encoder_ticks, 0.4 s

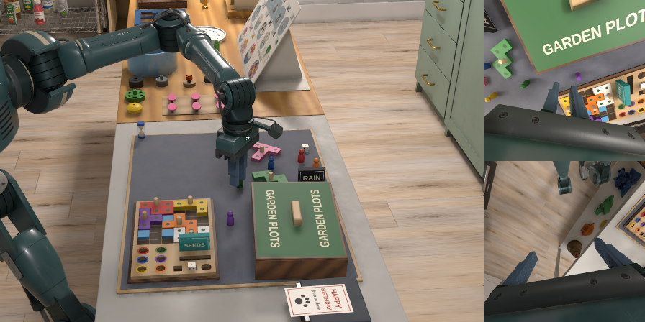R joints 129 50 -101 114 -60 97 -116, 368 -194 283, 0 0 -100, 0 100 0, 110. L joints 111 66 -117 92 -82 83 33, 466 406 111, 0 0 -100, 17 -99 0, 20. Torso joints 318. Base. Camera 1337 -639 993, -54 66 -53, 77 64 0
3511,2612,896,3343,1365,3151,724,110,3311,2802,721,3095,1116,2988,2423,20,318,0,0,2048

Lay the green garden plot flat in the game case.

3511,2611,895,3344,1365,3151,725,110,3300,2887,730,2977,1100,3008,2219,20,318,0,0,2048
